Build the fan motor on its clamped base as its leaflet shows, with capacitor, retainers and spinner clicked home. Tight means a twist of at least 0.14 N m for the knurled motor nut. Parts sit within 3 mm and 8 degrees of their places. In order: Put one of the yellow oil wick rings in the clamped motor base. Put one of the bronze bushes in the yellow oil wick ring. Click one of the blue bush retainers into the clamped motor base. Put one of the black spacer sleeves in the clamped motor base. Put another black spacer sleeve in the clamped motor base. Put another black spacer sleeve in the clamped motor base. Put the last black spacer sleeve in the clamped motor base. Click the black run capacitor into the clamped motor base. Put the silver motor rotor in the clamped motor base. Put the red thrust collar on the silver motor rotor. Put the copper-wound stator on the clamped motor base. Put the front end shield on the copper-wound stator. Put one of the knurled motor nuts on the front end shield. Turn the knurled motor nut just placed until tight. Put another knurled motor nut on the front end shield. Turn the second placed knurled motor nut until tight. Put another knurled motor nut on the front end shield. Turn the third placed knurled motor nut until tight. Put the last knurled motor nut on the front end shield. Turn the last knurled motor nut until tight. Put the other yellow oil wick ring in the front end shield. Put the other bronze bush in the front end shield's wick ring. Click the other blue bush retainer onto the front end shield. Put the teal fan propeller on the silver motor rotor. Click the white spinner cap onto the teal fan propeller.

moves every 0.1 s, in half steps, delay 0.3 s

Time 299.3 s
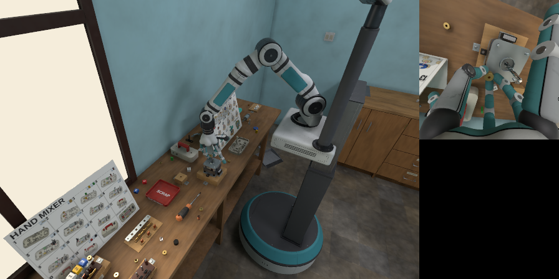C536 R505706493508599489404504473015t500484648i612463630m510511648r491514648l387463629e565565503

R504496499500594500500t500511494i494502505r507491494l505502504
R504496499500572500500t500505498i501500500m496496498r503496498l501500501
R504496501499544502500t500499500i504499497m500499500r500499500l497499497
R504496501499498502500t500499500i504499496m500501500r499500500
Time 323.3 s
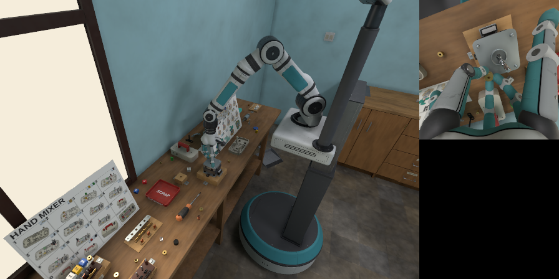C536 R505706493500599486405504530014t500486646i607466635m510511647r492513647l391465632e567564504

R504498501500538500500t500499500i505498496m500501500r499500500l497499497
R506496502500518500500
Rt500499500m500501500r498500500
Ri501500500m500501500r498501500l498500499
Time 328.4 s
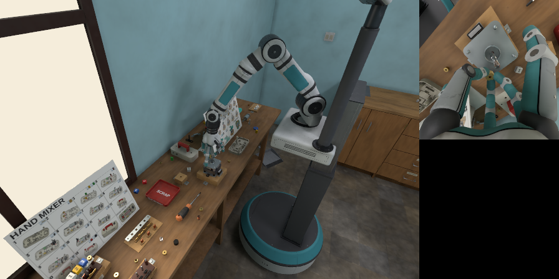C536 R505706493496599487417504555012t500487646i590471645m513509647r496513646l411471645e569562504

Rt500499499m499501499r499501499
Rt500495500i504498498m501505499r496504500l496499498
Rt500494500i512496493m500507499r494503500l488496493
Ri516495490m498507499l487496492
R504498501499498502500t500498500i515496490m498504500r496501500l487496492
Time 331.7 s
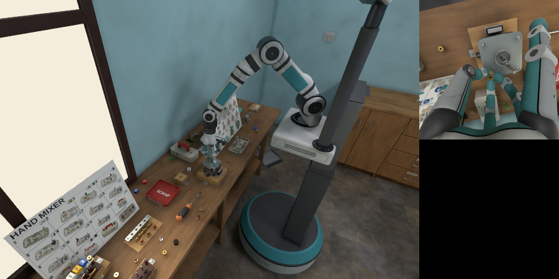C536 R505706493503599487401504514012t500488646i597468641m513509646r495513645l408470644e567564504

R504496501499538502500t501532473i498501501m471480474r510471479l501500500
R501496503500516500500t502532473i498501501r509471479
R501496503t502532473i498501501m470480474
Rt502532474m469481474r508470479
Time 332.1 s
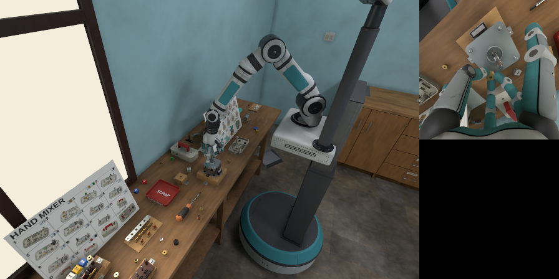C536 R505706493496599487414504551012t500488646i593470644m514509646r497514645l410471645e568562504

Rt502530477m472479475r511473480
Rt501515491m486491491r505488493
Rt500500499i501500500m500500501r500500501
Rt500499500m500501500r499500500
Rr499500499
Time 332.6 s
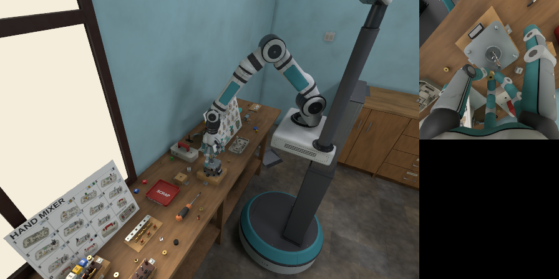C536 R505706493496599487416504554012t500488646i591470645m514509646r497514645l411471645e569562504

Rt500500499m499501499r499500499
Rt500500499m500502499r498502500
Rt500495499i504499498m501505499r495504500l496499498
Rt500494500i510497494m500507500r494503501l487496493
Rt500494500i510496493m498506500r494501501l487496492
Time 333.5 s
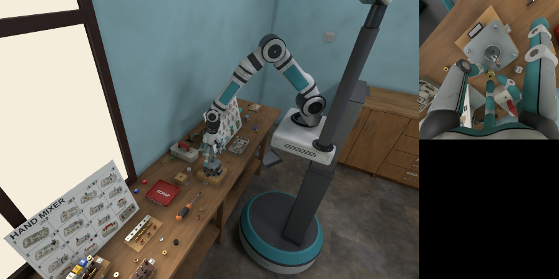C536 R505706494496599487416504555027t500478646i601467639m515517646r490518646l400467639e569562504

R499496497502410501500i503499497l497499497
R499496497501410498500l498499498
R501498498499412497500t500499500l497499497
R500498500496438499500t500503500m498497500r502497500
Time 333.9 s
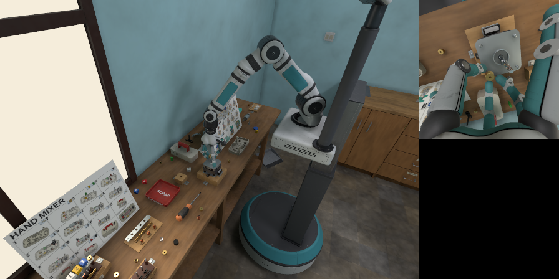C536 R505706493502599488400503507027t500478646i611464630m513517646r488517646l390464632e567563504

R502498501498476499500m497497500
Rm497496500r502497500
Rt500504501m497496500r503496500
Rm497496500
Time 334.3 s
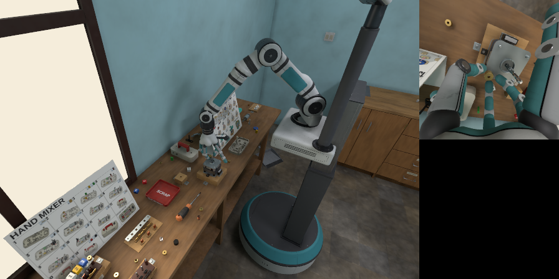C536 R504706493510599490411504455025t500479646i612463629m512516647r488516646l390464632e565566503

Rt500504500m497496500r503496500
Rt500505500m500500499r500501500
Rt500503498m498497498r502498498
Rt500516490i497501503m490487490r509487491l499500499
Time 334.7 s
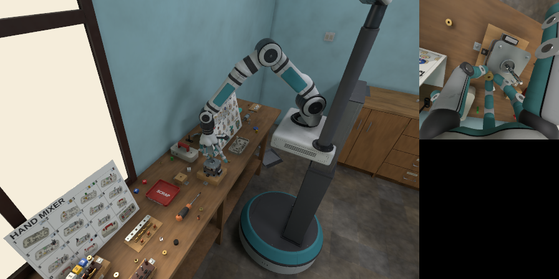C536 R505706493510599490411504455016t500483647i612463629m509513647r490513647l390464632e565566503

Rt500527479i495502505m483477481r516477482l502501502
Rt500532473i494502505m480473475r519473476l505501504
Ri494502505r518475477l506502505
Rt500531475i494502505m479476476l506502504
Ri494502505l505502504
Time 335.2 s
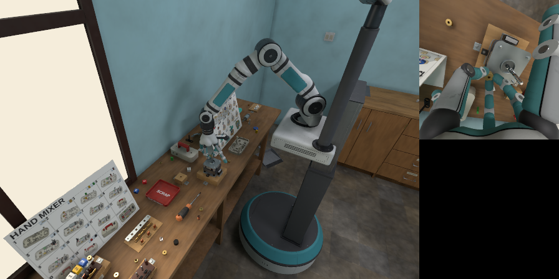C536 R505706493510599490411504455012t500486645i610464632m509510646r492512646l392465634e565566503

R502496501500516500500i494502504m478476476l504501503
R502496501500540500500i494502504l505502503
R502496501500552500500i495502503l501500501
R504496501500554500500i494502504m476477475r516473477l501500500
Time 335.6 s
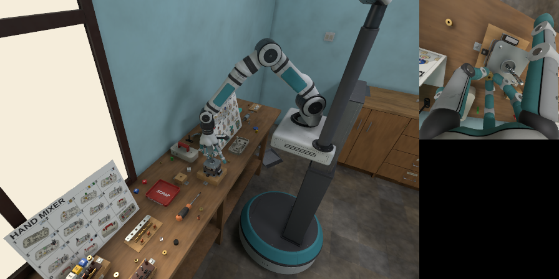C536 R505706493509599490410504456011t500487645i602467638m510510646r492512646l398467639e565566503

R503496503499554502500m475479476r515472477l502501501
R502496507500554500500i496501502m475483478l502501501
R504496508500554500500t501529476i499500500m474485479r513470476l504501502
R504496508499554502500
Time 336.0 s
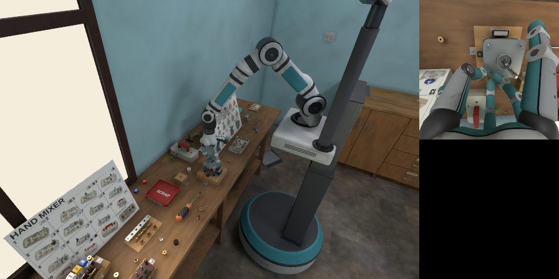C536 R505706492505599487400504493010t500488645i596469642m511505645r495514646l402468641e566565503

R504494508500556500500t501528477i498501501m471487479r509467476l504501502
R504494508500554500500t502527477i497501501m470489479r507465475l504501502
R502494507499538502500t502527478m469493481r505463474
Rt502526478i497501501m476504492r503461472l503501501
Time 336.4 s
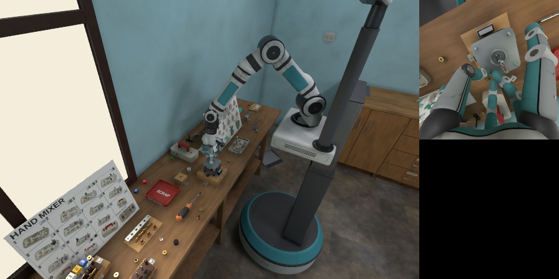C536 R505706493499599486406504534011t500489644i593470643m513501644r501517645l406469643e568563504

R497494508500504500500t503526478m476506492r502460471
Rm482494487r506469479l502501501
R499494508m486492487r509472479
Rt500522483i504499498m488495491r506475483l497499499
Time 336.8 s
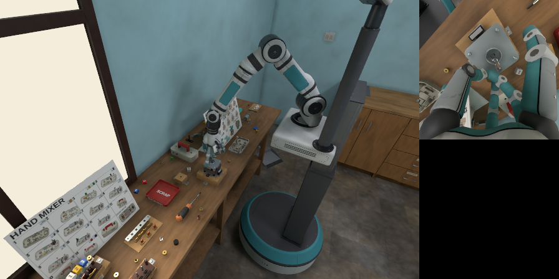C536 R506707492496599486416504554010t500490643i590471645m508493638r504518644l410470645e569562504

Rt500507494i512496494m495505499r494487495l487496493
Rt500490503i519494488m504519507r482503506l487496492
Rt500487504i516495489m507523509r479508508l482494487
Rt500487504i512496491m506521509r480508508l486496489
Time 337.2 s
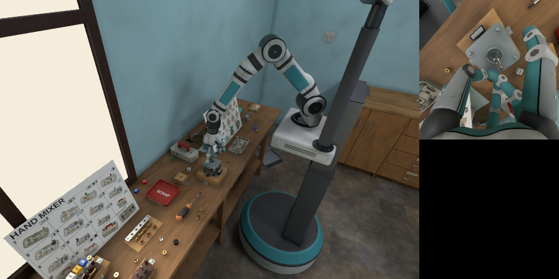C536 R506706493497599486416505554010t500492642i591471644m510491637r513513638l409470644e569562504

Ri507497494m504519507r483508507
Rt500499501m501512504r490501503
Rm496506502r495498501
R503492499i501500499m496501500r499497500
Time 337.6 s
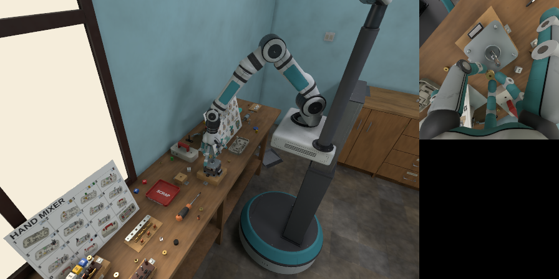C536 R505706494496599486416504554026t500478647i610464632m516512645r493519645l389464631e569562504

R501486498m497498499
R501482498
R501482498
R501488498
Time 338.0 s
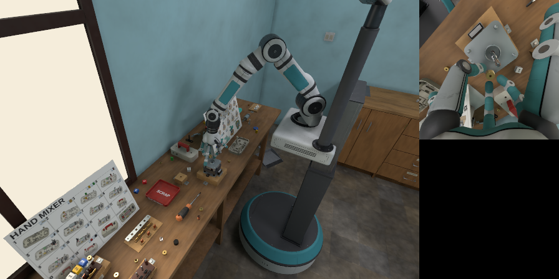C536 R505705493496599487416504554030t500478647i612463630m514519647r487518647l387464629e569562504

hold
hold
R504480501
R504462501502498501500t500498500m501501500r499502500
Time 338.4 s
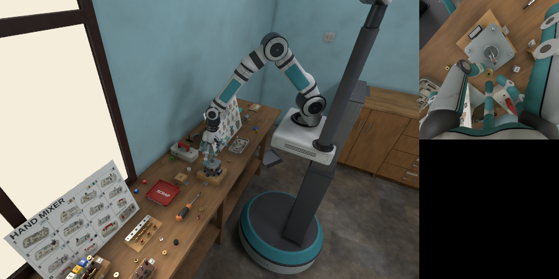C536 R505703493496599487416504554028t500478647i613463629m513518647r487518647l387464629e571560504

R503452499502496501500
R501448496502494501500
R499448489502492501500
R500454477502490501500
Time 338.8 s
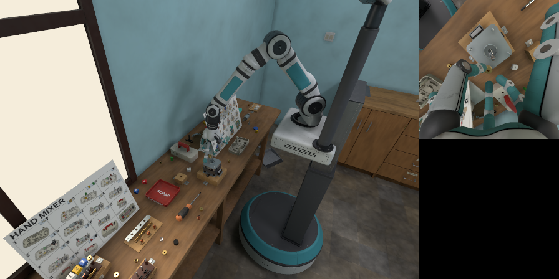C536 R505697493496599487416504554030t500477647i613463629m514518647r487519647l387464629e573558504

R498470463504488501500
R495488452504488499500
R494506445504488499500
R491518440504488501500
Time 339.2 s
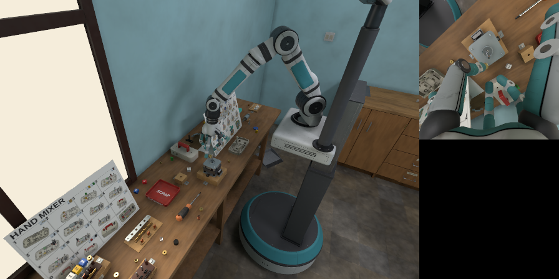C536 R504687489496599489412502548032t500476647i613463629m514519647r486520647l387464629e579554503

R492526430504486501500
R491532416504484501500
R486540400504480499500
R484546387504478499500
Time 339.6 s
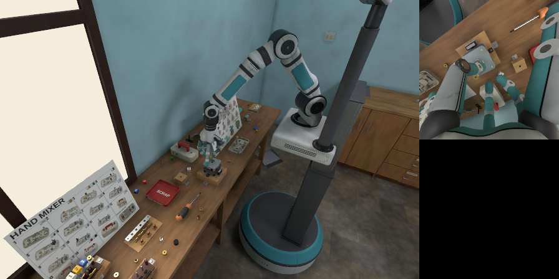C536 R502690476497600492408501539032t500476647i613463629m514519647r486520647l387464629e577556497

R484548380506478500500
R487546379504480499500
R487544385504482501500
R487542396502484501500
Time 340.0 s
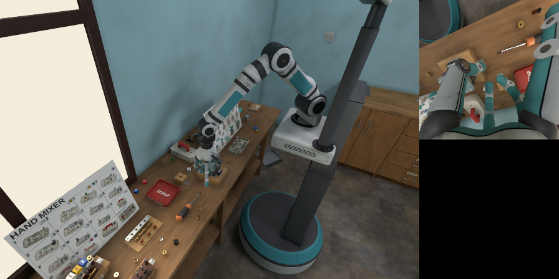C536 R498700453499600496403500524032t500476647i613463629m514519647r486520647l387464629e569565484

R490532418502488501500
R492522442
R497508472499498502500
R500500494
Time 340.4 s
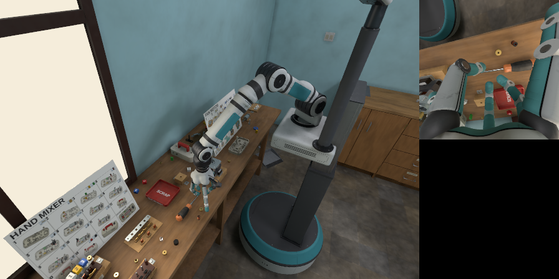C536 R495710428500600500401500511032t500476647i613463629m514519647r486520647l387464629e564580469

hold
R504498501498500499500
hold
hold
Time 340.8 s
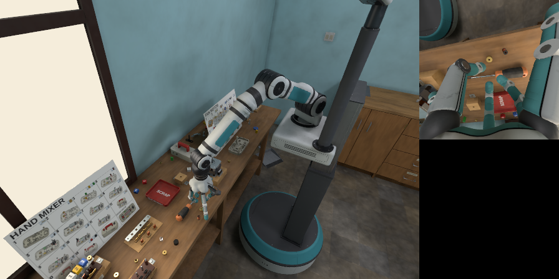C536 R494712423499600501400499509032t500476647i613463629m514519647r486520647l387464629e562586465

R502518501
R503540499
R503552499
R500550500
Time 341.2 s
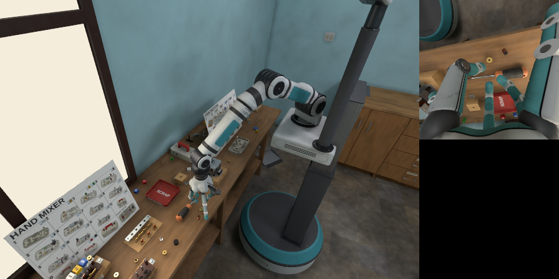C536 R494712422500600500400500509032t500476647i613463629m514519647r486520647l387464629e562586465

R502544501
R502536501
R504528501
R502522501
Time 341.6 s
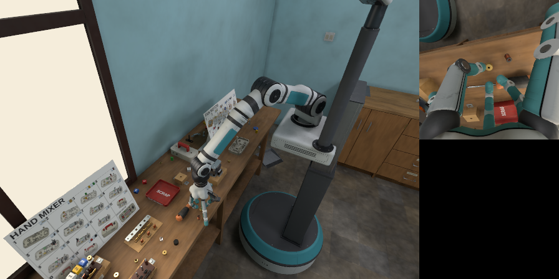C536 R494724422500600500400500509032t500476647i613463629m514519647r486520647l387464629e560593463

R502516501
R502512501
hold
hold
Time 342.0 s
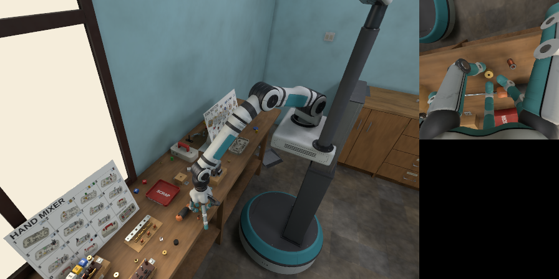C536 R494731422500600500400500509032t500476647i613463629m514519647r486520647l387464629e558598462

Rt500503500m498498500r501498500
Rt500506500m496495500r503495500
Rt500506500
Rt500506499m496495499r503495499
Rt500506499m496495499r504495499
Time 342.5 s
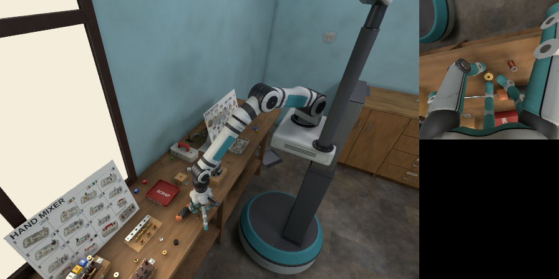C536 R494732422500600500400500509031t500477647i613463629m514519647r486519647l387464629e558599462

Rt500506500m497495500r503496500
Rt500501500m497496500r502498500
Rt500503498i499500501m499498498r502498498l501500501
Rt500505496i494502505m498497497r503497497l504501503
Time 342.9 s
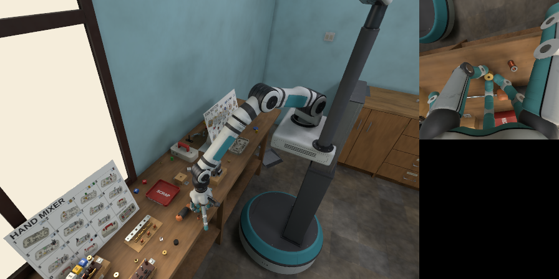C536 R494732422500600500400500509017t500484647i613463629m509513647r490514647l387464629e558599462

R502500501m498498497r502497497l505501505
Ri494502505r502497498l506502505
Rt500504498i494502505l506502505
Rt500503498i494502505l506502505
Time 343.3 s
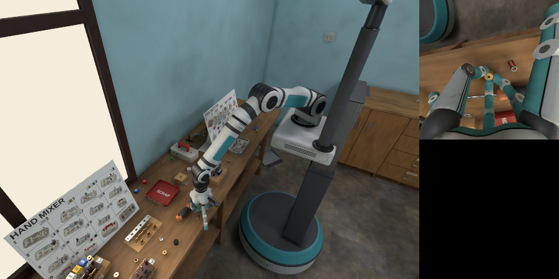C536 R494732422500600500400500509015t500485647i611464631m509512647r491513647l389464631e558599462

R504496501i494502504l505502504
R504488501
R502480501i497501502l501500500
R502472501
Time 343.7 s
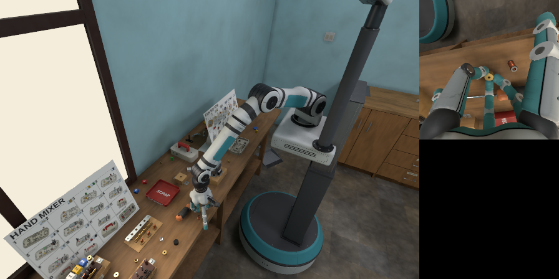C536 R494732422500600500400500509015t500485646i603466637m509512646r490513646l396466636e558599462

R502468501i498501501l501500501
R502458501l504501502
R502448501l503501502
R503430503500496500500l500500499
